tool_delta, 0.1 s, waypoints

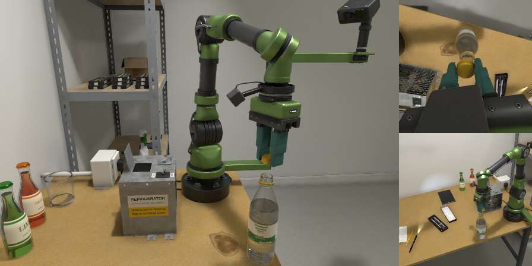R 149 212 513, 0 100 0, 49 0 -87, 30. Camera 467, 0 30 95, 100 0 0

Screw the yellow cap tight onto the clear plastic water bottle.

R496503512500500501470
